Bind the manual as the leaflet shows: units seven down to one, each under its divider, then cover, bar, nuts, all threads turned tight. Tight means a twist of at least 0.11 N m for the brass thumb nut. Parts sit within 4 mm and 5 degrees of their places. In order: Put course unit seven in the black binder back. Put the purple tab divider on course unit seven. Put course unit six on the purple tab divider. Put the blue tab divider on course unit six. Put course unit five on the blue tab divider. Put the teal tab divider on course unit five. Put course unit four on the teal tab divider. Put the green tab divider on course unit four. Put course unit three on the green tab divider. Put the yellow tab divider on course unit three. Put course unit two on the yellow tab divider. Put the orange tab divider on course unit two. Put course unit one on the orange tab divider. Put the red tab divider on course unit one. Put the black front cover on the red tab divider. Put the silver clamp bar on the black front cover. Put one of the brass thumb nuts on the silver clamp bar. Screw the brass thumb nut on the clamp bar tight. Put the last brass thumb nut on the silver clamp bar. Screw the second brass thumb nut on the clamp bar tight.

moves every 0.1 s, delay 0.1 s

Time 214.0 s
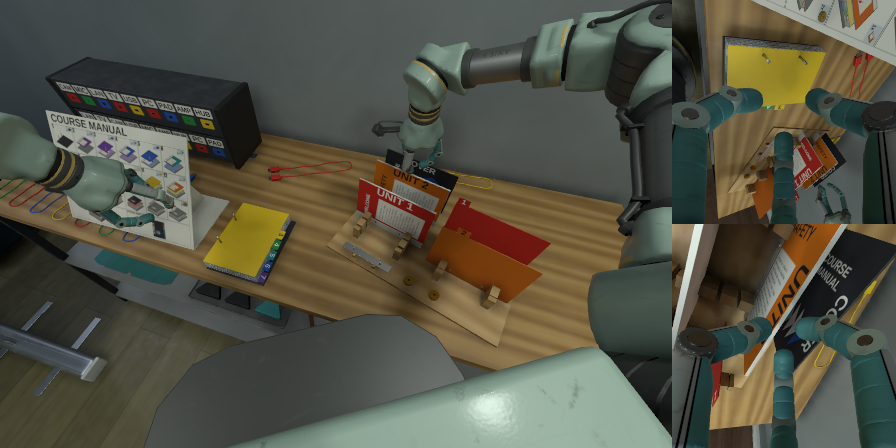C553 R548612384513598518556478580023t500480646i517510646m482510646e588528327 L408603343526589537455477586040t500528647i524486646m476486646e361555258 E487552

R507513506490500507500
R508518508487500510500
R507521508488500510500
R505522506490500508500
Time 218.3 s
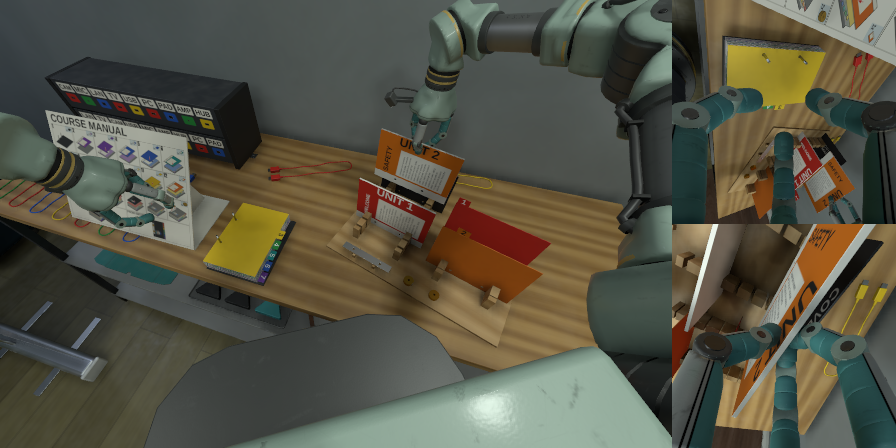C553 R550599387500600500558500582000t500490646i506504644m496504645e586526327 L408603343526589537455477586040t500528647i524486646m476486646e361555258 E487552

R477437489496507511500
R465449484494512518500
R456461480492515523500
R450476478491517526500
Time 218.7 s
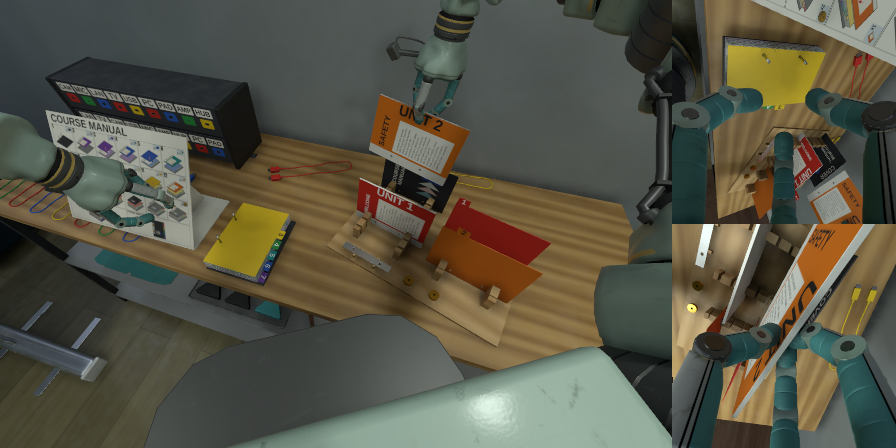C553 R546581386493600498562506578000t500490646i506504644m496504645e585517324 L408603343526589537455477586040t500528647i524486646m476486646e361555258 E487552

R447488477491518527500
R446500476490518528500e516524501
R446507476490518528500e519531500
R446515476490518528500
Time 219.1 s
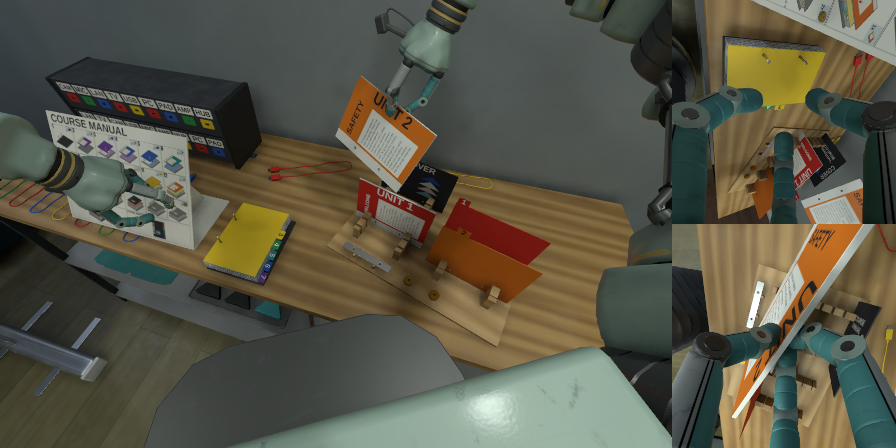C553 R529573379465593493570531565000t500490646i506505644m496504645e590521324 L408603343526589537455477586040t500528647i524486646m476486646e361555258 E487552

R445520475491519529500
R445526475491519529500
R444531475491519529500
R444537475490519529500
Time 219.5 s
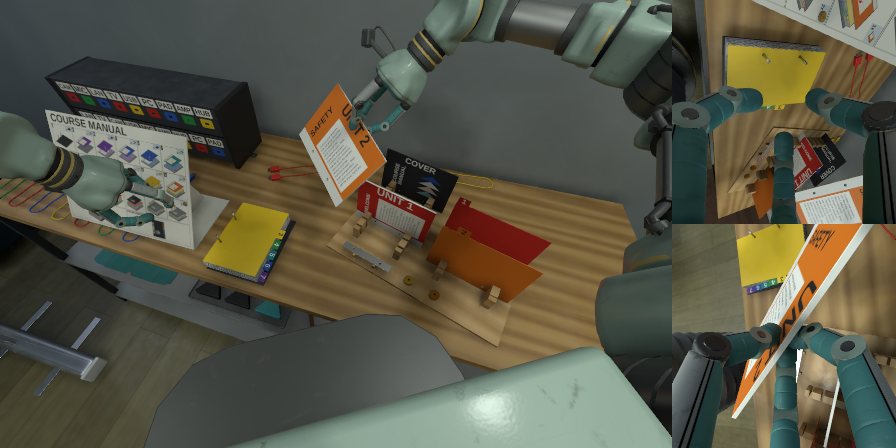C553 R508578371434575495566561544000t500490646i506505644m496505645e597533323 L408603343526589537455477586040t500528647i524486646m476486646e361555258 E487552

R444542475490519529500
R444548474490518529500m532479466e497561502
R445552474491518528500
R447556475492518527500
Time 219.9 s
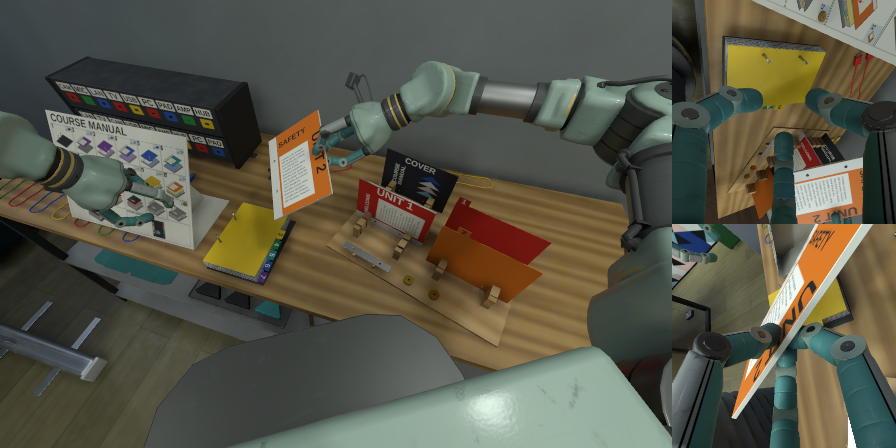C553 R490591364415552503551583524000t500490646i506505644m496505645e599550324 L408603343526589537455477586040t500528647i524486646m476486646e361555258 E487552

R450559476492517526500
R455561478493515523500
R459561479494514521500
R463561482495512518500
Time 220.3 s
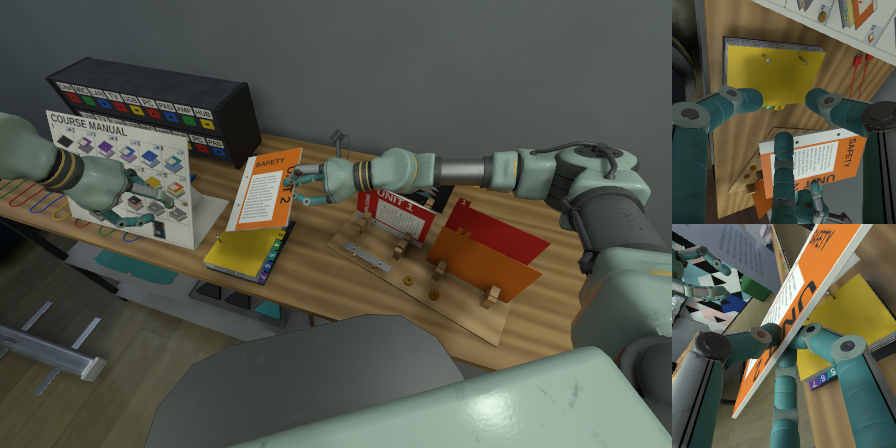C553 R473608358405527516529595508000t500490646i506505644m496505645e593574323 L408603343526589537455477586040t500528647i524486646m476486646e361555258 E487552

R467562483495511517500
R475558487496510513500
R483551490496508510500
R491538494498506506500
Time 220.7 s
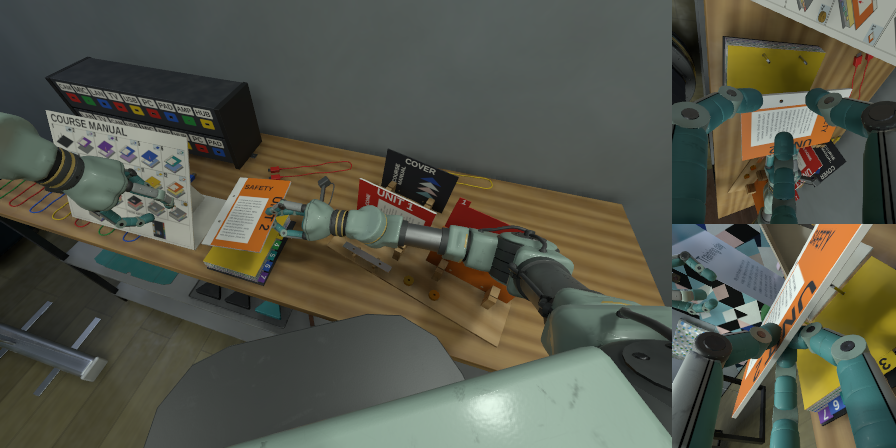C553 R462625354404512525513599501000t500490646i506505644m496505645e581610307 L408603343526589537455477586040t500528647i524486646m476486646e361555258 E487552

R496525496
R500513498
R501505499
hold
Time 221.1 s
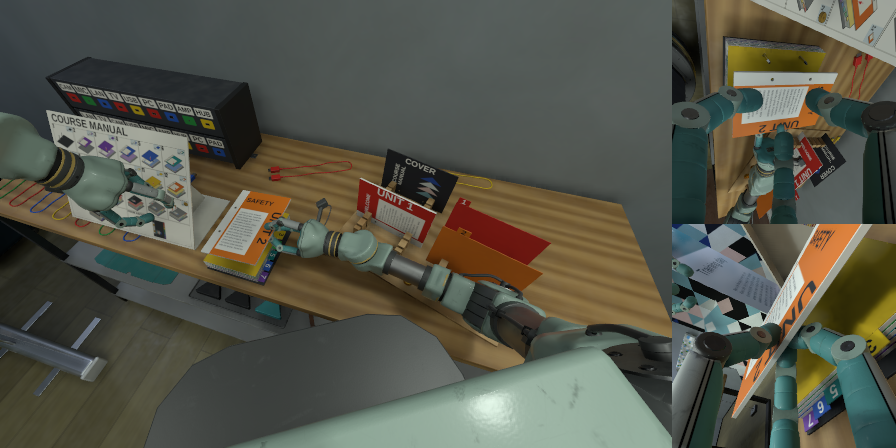C553 R459638352405506531506600498000t500490646i506505644m496505645e572624294 L408603343526589537455477586040t500528647i524486646m476486646e361555258 E487552

hold
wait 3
R501497499
R501496499
hold
